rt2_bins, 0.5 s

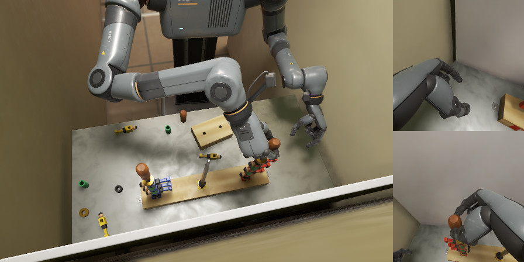R 577 120 381, -5 65 -76, 99 -6 -12, 11, tips 16 27 123, 25 63 125, 6 45 64, -14 43 57. L 480 336 152, 38 -43 -82, -63 -77 11, 32, tips 17 -13 123, 27 -80 125, 6 -44 75, -13 -40 66. Camera 770 -117 949, -40 8 -91, 10 99 4

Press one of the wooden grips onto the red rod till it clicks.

0 128 128 122 128 128 128 255 128 128 128 128 128 129 128 128 128 128 128 128 128 128 128 128 128 128 170 128 128 128 128 128 128 128 128 128 128 128 128
